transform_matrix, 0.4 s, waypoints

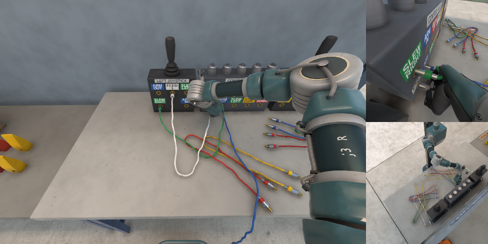R 662 -131 40, 49 14 -86, 0 -99 -17, 2, tips 10 35 105, 18 60 109, 7 45 63, -10 41 57, -22 41 51. Base. Head 0 47. Camera 128 -4 521, 68 0 -73, 0 -100 0
matrix: 0.871 -0.003 0.492 0.662 -0.085 -0.986 0.145 -0.131 0.485 -0.168 -0.858 0.040; gripper: 0.002; thumb: 0.010 0.035 0.105; index: 0.018 0.060 0.109; middle: 0.007 0.045 0.063; ring: -0.010 0.041 0.057; little: -0.022 0.041 0.051
base: 0.000 0.000 0.000
head: -0.001 0.821

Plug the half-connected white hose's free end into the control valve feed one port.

matrix: 0.870 0.002 0.494 0.671 -0.086 -0.984 0.155 -0.122 0.486 -0.178 -0.856 0.042; gripper: 0.000; thumb: 0.020 0.058 0.090; index: 0.023 0.035 0.091; ring: -0.010 0.042 0.056; little: -0.021 0.041 0.051
base: 0.000 0.000 -0.001
